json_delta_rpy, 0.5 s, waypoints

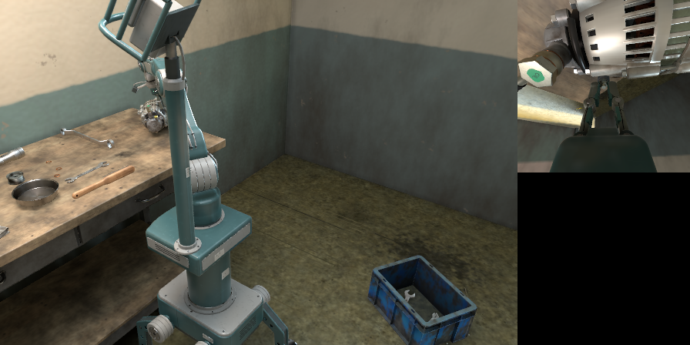R 550 -332 1034, -13 -15 -98, 68 -73 2, 10. Base. Camera -893 938 1748, 50 -71 -49, -81 -58 1

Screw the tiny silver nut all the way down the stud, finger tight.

{"arm": {"position": {"x": -1.0, "y": 1.2, "z": 0.2}, "rotation": {"roll": -2.0, "pitch": -3.8, "yaw": -21.8}, "grip": 0.00}, "base": {"forward": 0.0, "left": -0.2, "turn_left": 0.0}}
